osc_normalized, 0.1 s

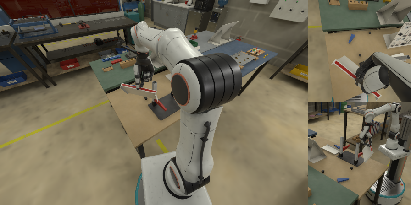R 550 136 301, -49 28 -82, 76 -33 -57, 0, tips 23 62 174, 32 80 177, 10 78 177, -14 61 80, -31 59 72. Base. Head -11 49. Camera 18 142 756, 64 -13 -76, -20 -98 0

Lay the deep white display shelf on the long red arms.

[-0.045, -0.086, 0.018, 0.007, 0.014, 0.088, 1.00, 0.000, 0.000, 0.000, 0.000, 0.000, 0.000, 0.000, 0.000, 0.000, 0.000, 0.000, 0.000, 0.000, 0.000, 0.000, 0.000, 0.000, 0.000, 0.000, 0.000]
